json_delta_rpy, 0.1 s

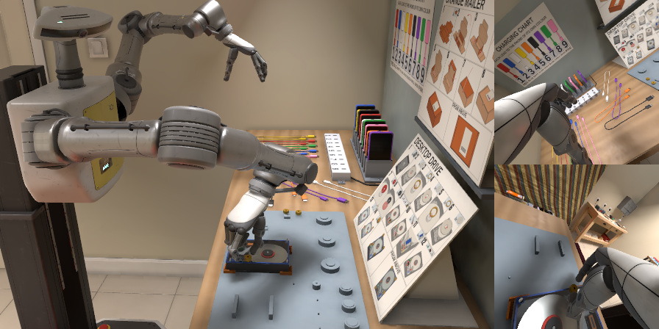R 510 -215 51, -3 -1 -100, -64 -77 3, 12, tips 16 31 122, 18 71 124, 7 47 79, -11 44 71. L 452 419 336, 0 0 -100, -100 0 0, 104, tips 9 10 133, 25 -112 135, 6 -113 135, -11 -113 131. Base. Camera 605 -1133 662, -9 92 -38, 100 9 -2

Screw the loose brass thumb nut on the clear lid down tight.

{"right": {"position": {"x": 0.1, "y": 0.0, "z": 0.4}, "rotation": {"roll": -0.1, "pitch": 0.1, "yaw": 12.8}, "grip": 0.12}, "left": {"position": {"x": -0.3, "y": 0.1, "z": 0.1}}}
